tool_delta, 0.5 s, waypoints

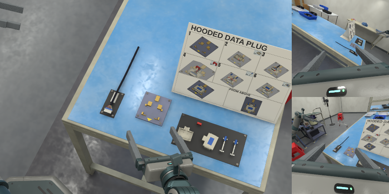R 22 1067 429, -30 41 86, 94 26 20, 128. L -455 1096 893, 93 38 0, 18 -43 -89, 128. Base. Camera 2102, 0 89 46, 100 -1 0

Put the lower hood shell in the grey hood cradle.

R500500500500500500500 L500500500500500500500 B508457549
